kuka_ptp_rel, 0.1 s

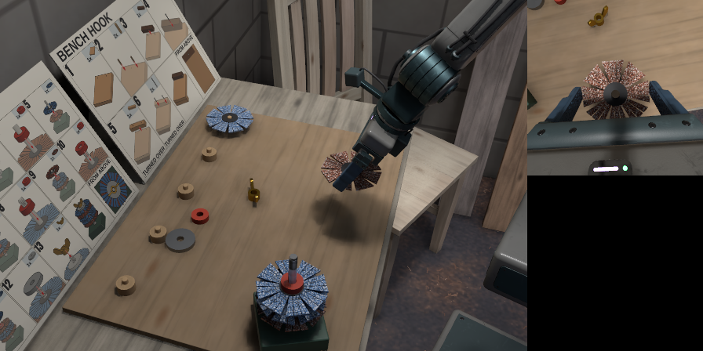R joints -21 12 17 133 -51 20 -107, 433 224 132, 43 7 -90, 18 -98 1, 99. Torso joints 529. Base. Camera 118 955 767, 43 -63 -65, -82 -57 1

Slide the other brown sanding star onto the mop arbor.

PTP_REL {A1 -0.77, A2 0.08, A3 2.04, A4 -2.48, A5 2.64, A6 2.73, A7 -1.49}
GRIP(88.9)
